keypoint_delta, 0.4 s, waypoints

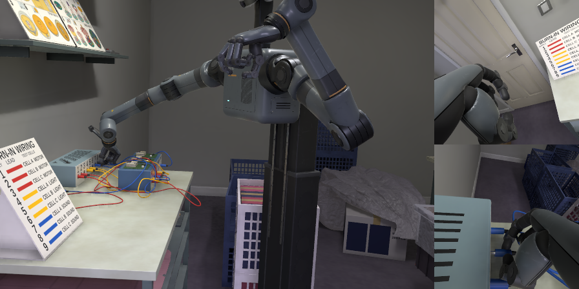R -518 454 2111, -40 92 5, 43 13 89, 0, tips 15 34 108, 25 54 110, 6 45 64, -14 43 57. L 47 9 1080, -19 98 -7, 92 20 35, 10, tips 18 -28 107, 26 -65 109, 6 -44 75, -13 -40 67. Base. Camera 1307, 1 16 99, 100 -4 0

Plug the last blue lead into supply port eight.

R495501497499501499499501499t504515493i499486491r500500500 L499500499505501502496499499t500500499i500499500m500500500r500499500 B500500500
